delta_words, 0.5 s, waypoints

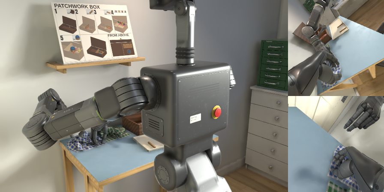R -247 587 1260, -6 100 -4, -80 -7 -60, 16, tips 13 31 124, 24 62 125, 6 61 125, -10 40 66, -21 39 60. L -333 492 1143, 0 100 0, -81 0 -58, 26, tips 15 -26 125, 24 -67 126, 6 -68 126, -10 -40 66, -22 -39 60. Base. Camera 604, 0 26 97, 100 2 0

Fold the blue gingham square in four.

R right 18 down 3 near 14 tipaway 0 open 2t504498501i500499500m500500500r500500500l501500499 L right 0 open 1t500500500m500500500r500500500l500500499 B500500500
